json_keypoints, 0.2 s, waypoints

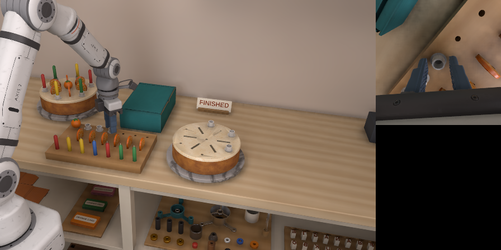R 554 -5 48, -1 0 -100, -55 -83 0, 32. Base. Camera -398 -674 752, 80 32 -52, 39 -92 4
{"arm": {"points": [554.9, -5.7, 168.0, 568.4, 16.2, 47.9, 539.8, -26.9, 48.0]}, "base": [0.0, 0.0, 0.000]}

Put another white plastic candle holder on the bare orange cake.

{"arm": {"points": [555.1, -5.7, 164.7, 568.5, 16.2, 44.7, 540.0, -26.9, 44.8]}}
